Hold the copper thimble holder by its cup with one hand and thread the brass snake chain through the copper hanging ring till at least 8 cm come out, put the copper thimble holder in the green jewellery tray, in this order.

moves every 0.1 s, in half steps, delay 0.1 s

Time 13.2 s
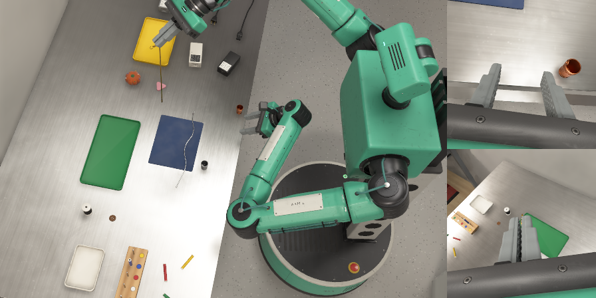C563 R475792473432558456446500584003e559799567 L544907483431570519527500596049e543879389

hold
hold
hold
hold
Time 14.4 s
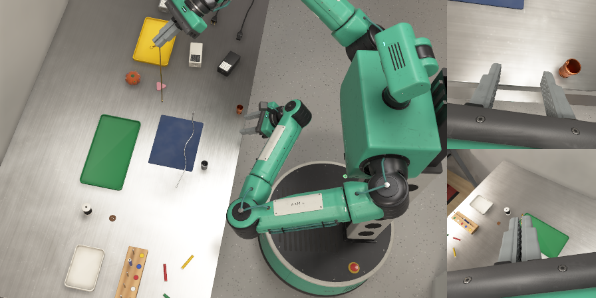C563 R475792473432558456446500584003e559799567 L544907483431570519527500596049e543879389

L510502535501516502497e483456517
L516504556500526500500e478438529
L518508570499532498500e482444534
R504498499 L508516565500528500500e492474526
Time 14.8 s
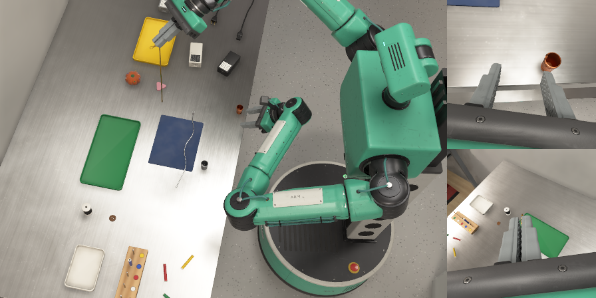C563 R475792473432558456446500584003e559799567 L546908491434570528540501592049e540871393

L493522551502520499500e499494515
L478530535502510499491e502508506
L471532525502504499489
L477530514
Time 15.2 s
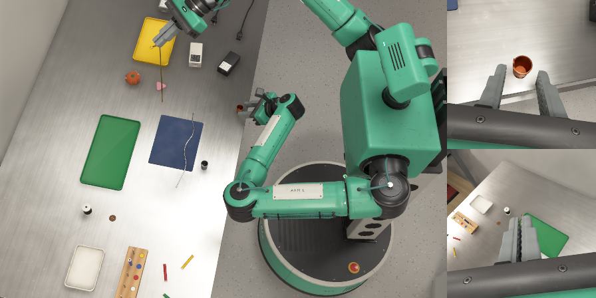C563 R476792473432558456446500584003e560799567 L544914502438570536550500587035e539868398

L487524507
L496516501
L498512501
L498514501
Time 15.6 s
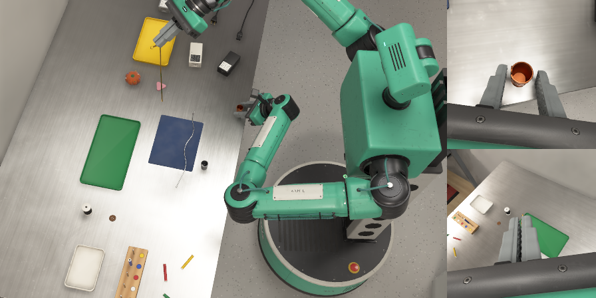C563 R476792472432558456446500584003e560799567 L541917503438569536550500586035e540870398

hold
hold
hold
hold
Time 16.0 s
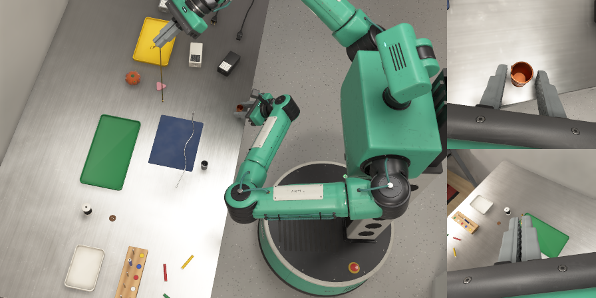C563 R476792472432558456446500584003e559799567 L541917503437569537550500586035e540870398

hold
hold
hold
hold
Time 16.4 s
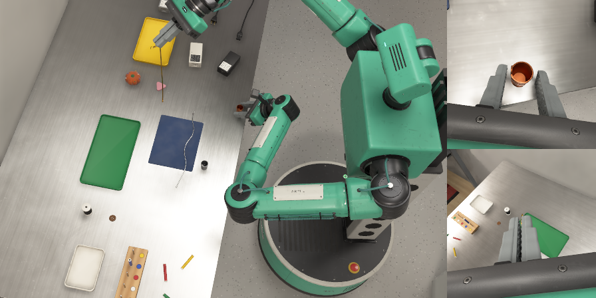C563 R476792472432558456446500584003e559799567 L541917503437569537550500586035e540870398

hold
hold
hold
L498508501
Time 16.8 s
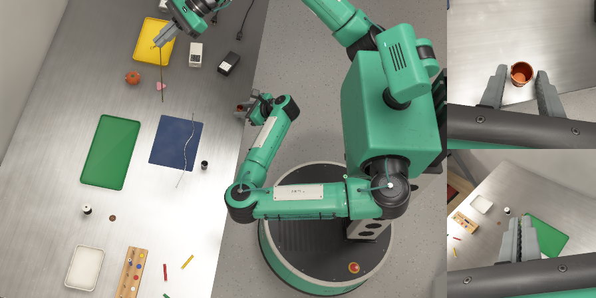C563 R476792472432558456446500584003e559799567 L541917503437569537550500586035e540870398

L498502501499500498481
hold
hold
L501500497
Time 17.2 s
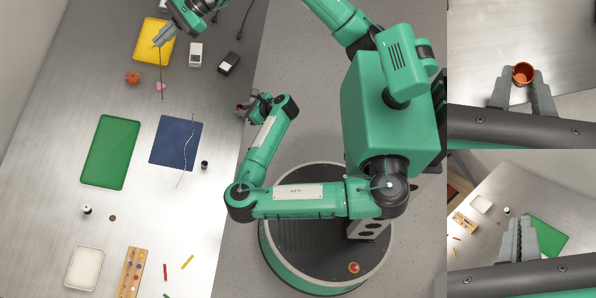C563 R475792473432558456446500584003e559799567 L541917504438569536550500586022e540870398

hold
hold
hold
hold
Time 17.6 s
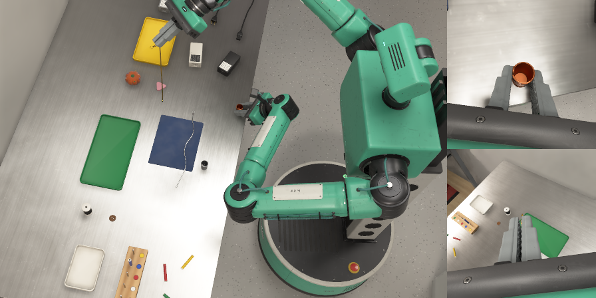C563 R476792473432558456446500584003e559799567 L541917504438569536550500586022e540870398

hold
hold
hold
hold
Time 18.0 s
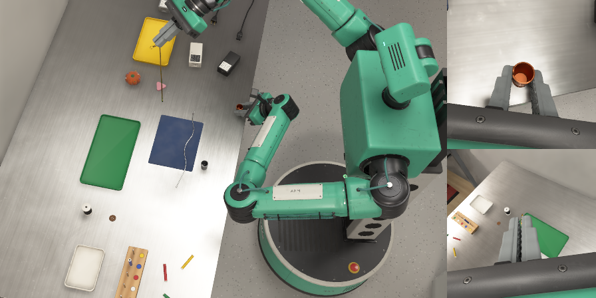C563 R476792473432558456446500584003e560799567 L541917504438569536550500586022e540870398

hold
hold
hold
hold
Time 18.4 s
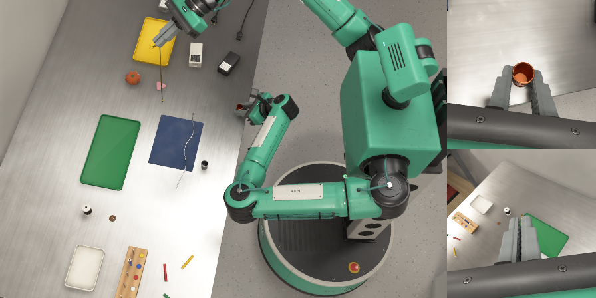C563 R476792473432558456446500584003e560799567 L541917504438569536550500586022e540870398

hold
hold
hold
L501482497
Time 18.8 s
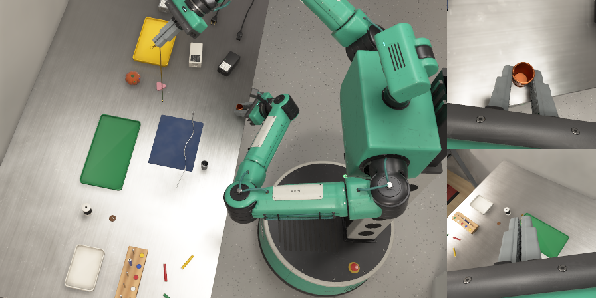C563 R476792473432558456446500584003e560799567 L541917504438569536550500586022e540870398

L501460497
L501434497
L498422494504500499500e490456489
L486430490511500494500
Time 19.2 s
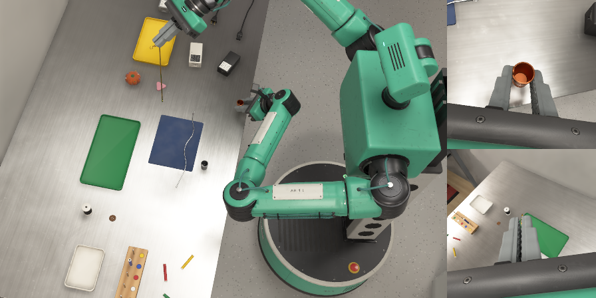C563 R475792473432558456446500584003e560799567 L541908504438570537550499586022e539867398

L473448484520498491500
L463466479528498488500
L456476477534496488500
L451482475535496485500
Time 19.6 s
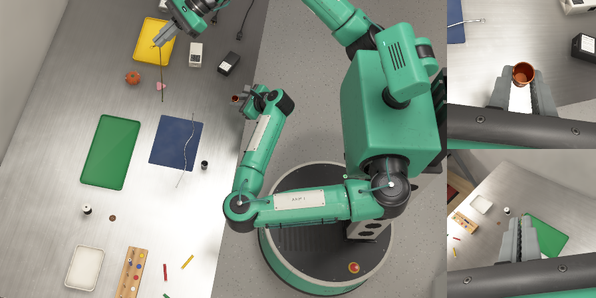C563 R475792473432558456446500584003e559799567 L534898500443568546549482586022e539864388

L453482474537496485500
L453482474537496485500e525530421
L453482474537496485500e527528427
L451482475536498487500e530528434
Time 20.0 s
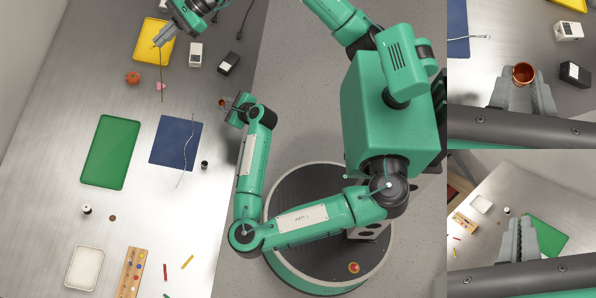C563 R476792473432558456446500584003e560799567 L524895496448560562542455579022e543870371

L451480475536498487500e532532440
L453480474537496485500e531528449
L453480474537496485500
L451480475535496485500
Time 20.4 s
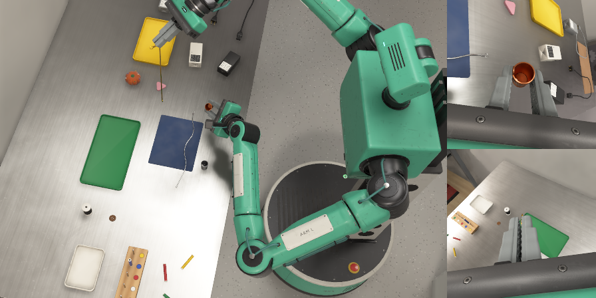C563 R476792472432558456446500584003e560799567 L513891491453547575534432565022e549876359

L450480473535496485500
L450480473537496485500
L452480472537496485500e519510474
L452478472537496485500
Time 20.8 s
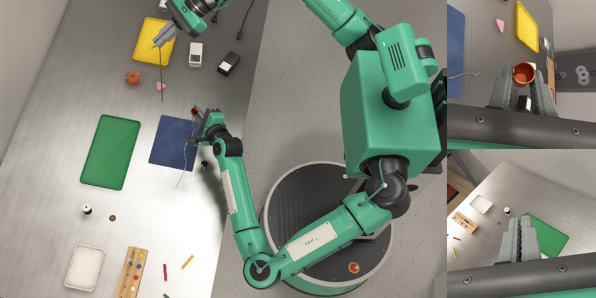C563 R476792472432558456446500584003e560799567 L502887485455531584523414545022e555881352

L450478473535496485500
L450480473535498485500
L453478474535498485500
L460480478528496490500
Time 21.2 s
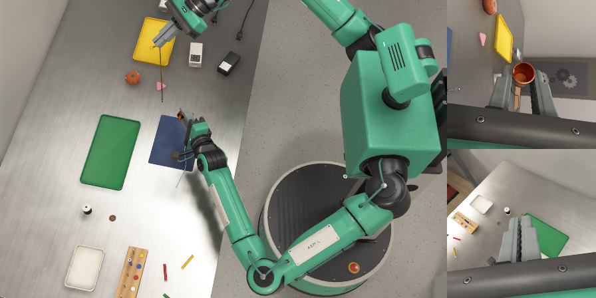C563 R476792472432558456446500584003e560799567 L491883479456514589512403521022e557881348

L472486482521496493500
L488492489511498496500
hold
L503498501
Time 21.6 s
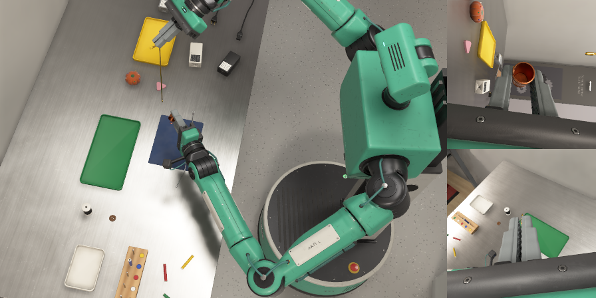C563 R476792472432558456446500584003e560799567 L486880476455504589507401508022e557878346

hold
hold
hold
L505498502
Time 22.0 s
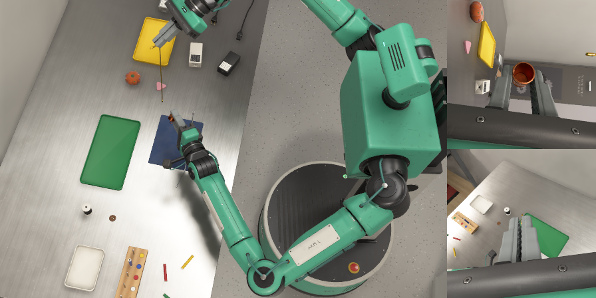C563 R476792472432558456446500584003e560799567 L486880476455505589507401509022e557878346

L506498504
hold
hold
hold
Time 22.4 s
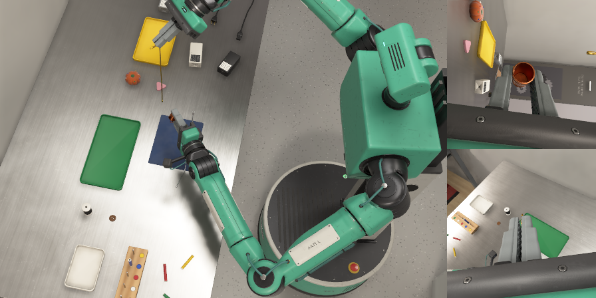C563 R476792472432558456446500584003e560799567 L486880477455505589507401509022e557879346

hold
L499488504
L497476510
L492464513
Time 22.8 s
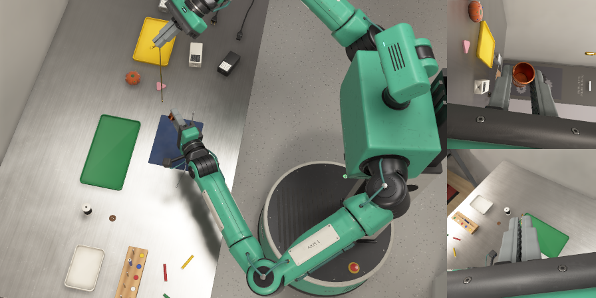C563 R476792472432558456446500584003e560799567 L486879477455504589507401508022e557879347

L489456517e477462512
L488452515e475456513
L490454514e477462514
L491460510e482466510
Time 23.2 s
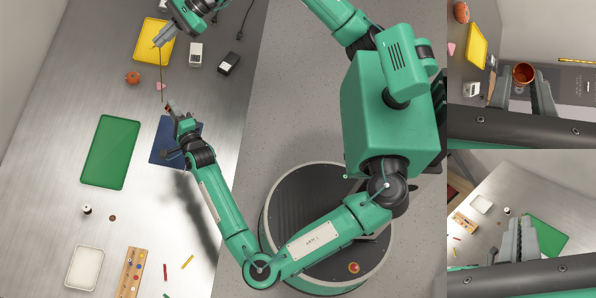C563 R475792472432558456446500584003e560799567 L483871480455505589507401509022e553874349

L492466507e484468510
L493474505e487470507
L497480503e492480503
hold
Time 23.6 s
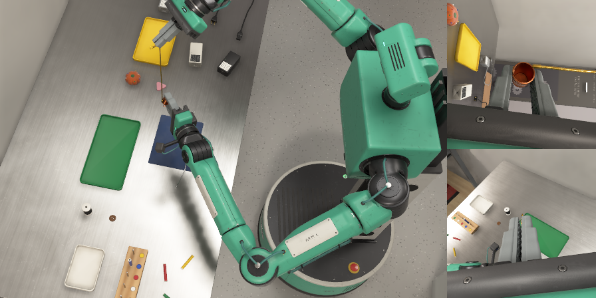C563 R476792472432558456446500584003e560799567 L481864482455505589507401509022e550868351

hold
hold
hold
hold
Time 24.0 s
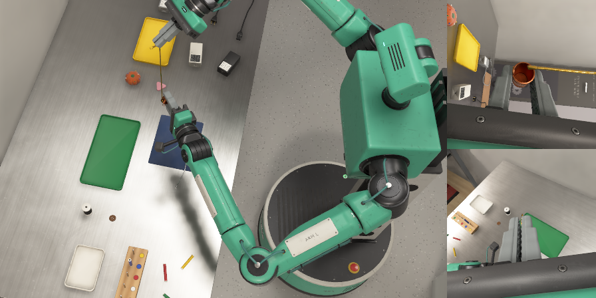C563 R476792472432558456446500584003e560799567 L480864482455505589507401509022e550867351

L503494501
L501490502
L499488503
L499488503
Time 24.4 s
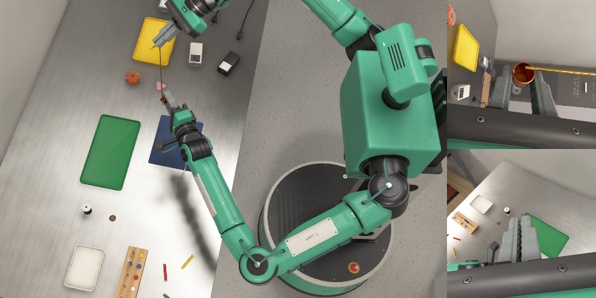C563 R476792472432558456446500584003e560799567 L480863482455505589507401509022e550866351

L501486502
L503486501
L503486501
L503486501502500499500
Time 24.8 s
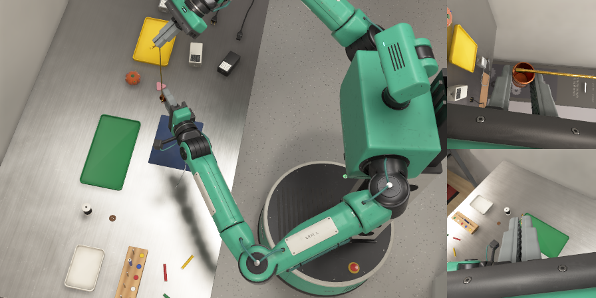C563 R476792472432558456446500584003e560799567 L479861482455505589507401509022e549865351

L504484499506500498500
L504480499511500496500
L504478499517500494500
L504480499519500493500
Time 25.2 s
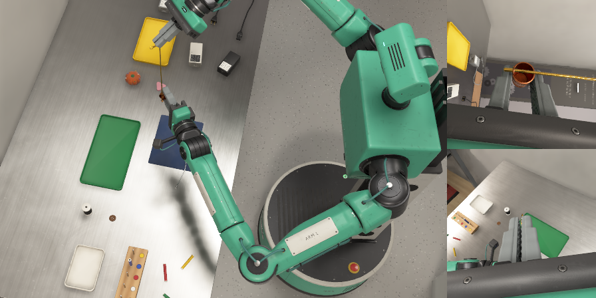C563 R476792472432558456446500584003e560799567 L479857482455501589505400503022e549865351

L504488499514500497500
L504494501
hold
hold
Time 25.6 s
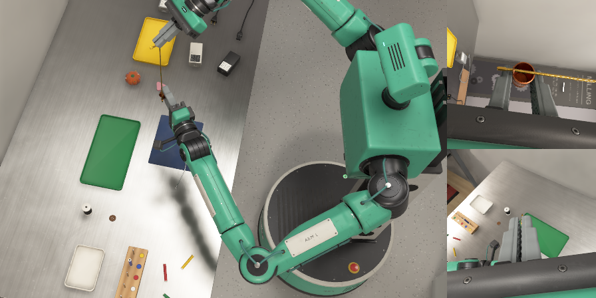C563 R475792472432558456446500584003e560799567 L479855482455495589502400495022e550869352

hold
hold
R502504499
R502510499
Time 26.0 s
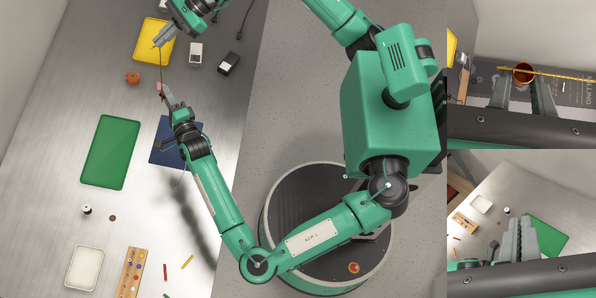C563 R475792472432558456446500584003e560799567 L479855482455495589503400495022e550869352

R504518499
R504524501
R504532501
R503536501500502500500
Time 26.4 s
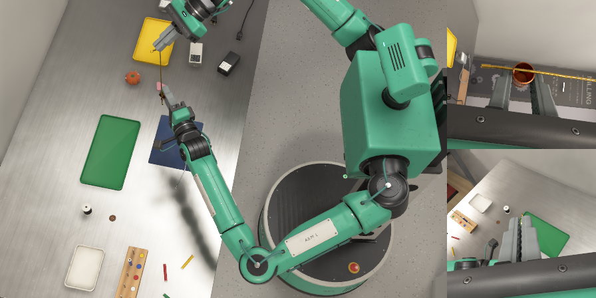C563 R476797472432558456446500584003e559800569 L479855482455495589503400495022e550869352

R502544499500504500500
R502550499499504498500
R502554499501504497500e498514507
R502556499502506499500
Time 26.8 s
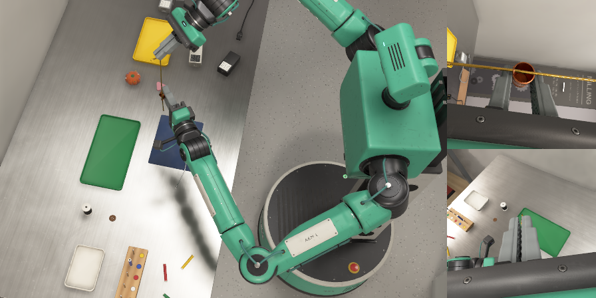C563 R476807472431559458448501585003e559804571 L479855482455495589503400495022e550869352

R502552499500506500500
R504554499500504500500
R503554501502504499500
R501552504501506497500 L503498501498500501500
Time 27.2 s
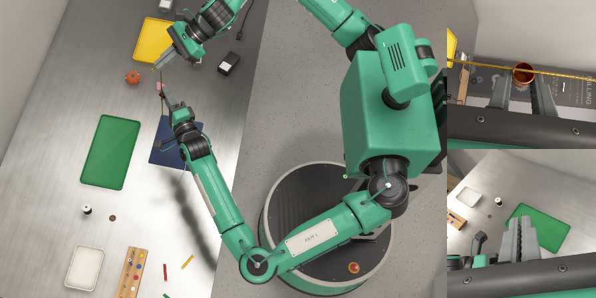C563 R476819472430559461451500587003e559807573 L479855482455495589503400495022e550869352

R500544513 L505500502491502503500
R500534525500504500500 L505502502482502509500
R501526540500504500500 L508502504474502511500
R498518549500504500500 L508504504469504515500e484390497
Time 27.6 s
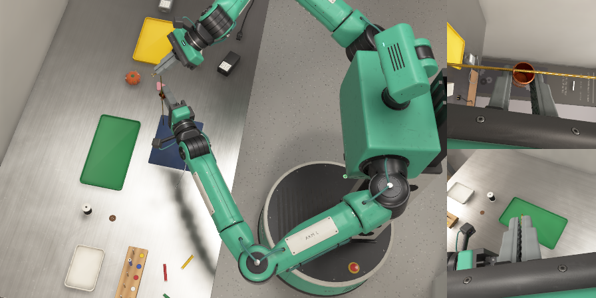C563 R475828476429560463454500589003e559812576 L479856482456501590507400504022e549863351

R497516552502504499500 L507506502465504516500e485366501
R498518549 L504506501464504517500
R497522546499504498500 L507506502464504517500e495372521
R496524544499504498500e514516523 L504508501464504517500
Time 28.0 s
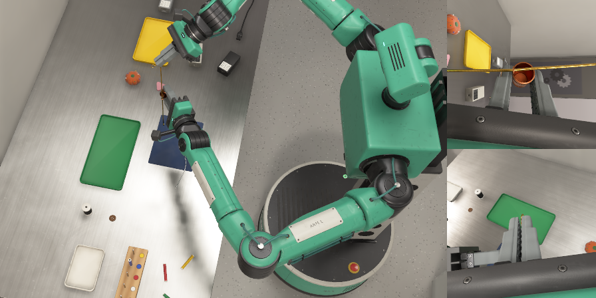C563 R474832487428561465457500590003e563815582 L480858483458518589519406528022e546840351

R496526537e513512519 L507510502463504515500e503382537
R497526535500502500500 L506506500463504515500e508382546
R498532530500504500500 L508508499464504517500e510390554
R495534529502504499500 L506506498464502517500e510418547
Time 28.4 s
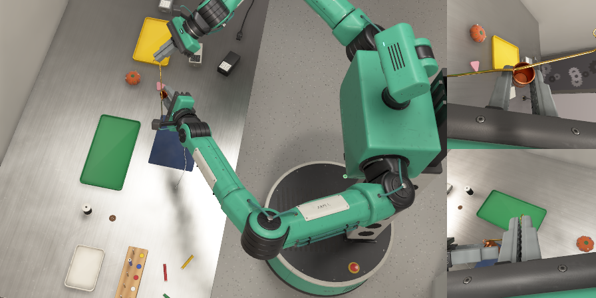C563 R473838495428561467459501591003e566818587 L479860482457535583531419550022e547817357

R496538525502504499500 L506508498464502517500e504462528
R497538520 L505510496464504517500e496492518
R498540513500504500500 L504508494464504517500e497490520
R500544511 L504508494464504517500
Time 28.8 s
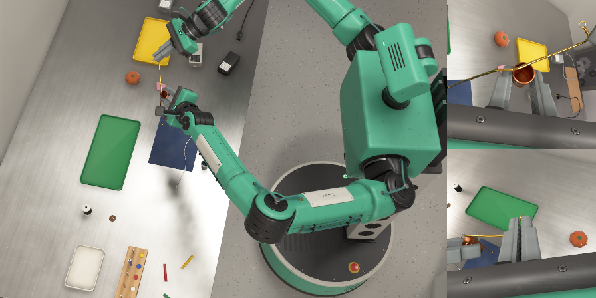C563 R471846500427561469461500592003e568822590 L480862482453551573541440568022e549806363

R501542508500504500500 L505504496465504516500
R502542506502504499500 L502504495465504516500
R503544501 L500504494464504517500
R501544497500502500500 L501506491464504517500e507464544
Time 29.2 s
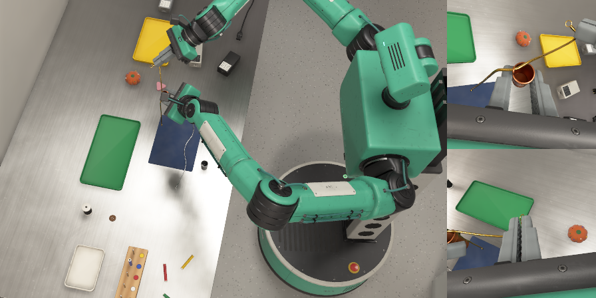C563 R471856502427562471463500593003e568826592 L479863481448562559550465579022e550799369

R502546493500504500500 L501504491465504516500e508464546
R505542490500504500500 L502504493465502516500
R505536490 L500502494471502514500
R504524494500502500500 L502500493480502509500
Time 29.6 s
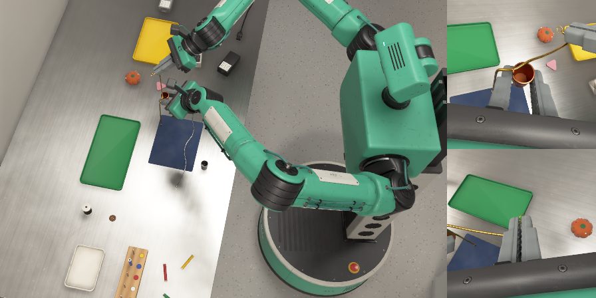C563 R471866501426562473466500594003e567831591 L479865479442568544554492584022e552791378

R502512495 L502498493489500504500
L502498495496500501500
hold
hold
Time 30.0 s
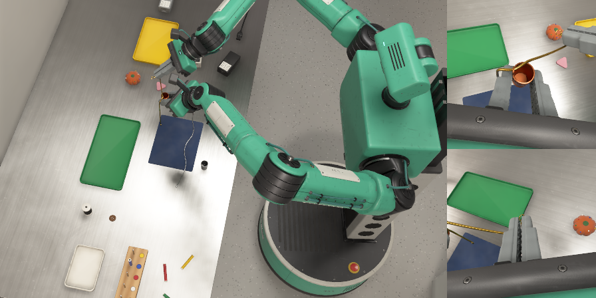C563 R472868500426562473466500594003e566833591 L479865479440570539555500584022e552789381

hold
hold
hold
R502496495 L503498497
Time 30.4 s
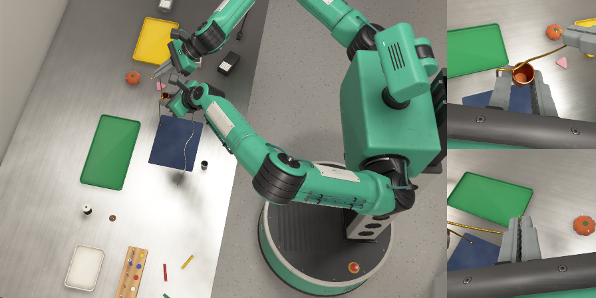C563 R472868500426562473466500594003e566833591 L479865479440570540555500583022e552789381

hold
hold
L501498497
hold
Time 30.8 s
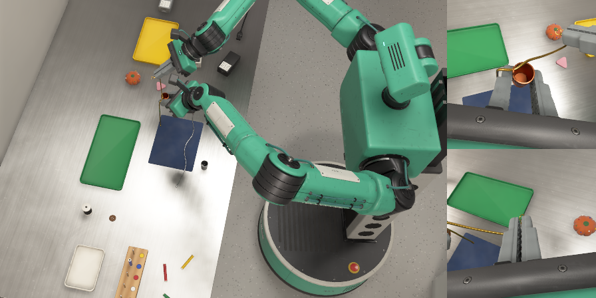C563 R472868500426562473466500594003e566832591 L479865478440570540555500583022e552789381

hold
hold
hold
hold
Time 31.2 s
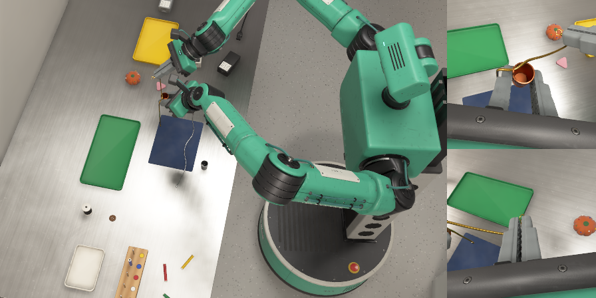C563 R472868500426562473466500594003e566832591 L479865478440570540555500583022e552789381

R501498497502500499523
hold
R501498497500500500500
hold
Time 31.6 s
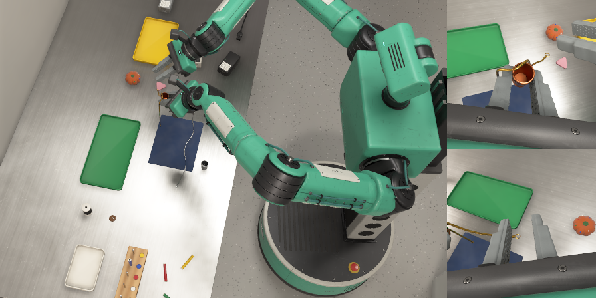C563 R471868500427563474466500594026e566832590 L479865478440570540555500583022e552789381

R504498501
R521496518e515494514
R541498538
R551496554
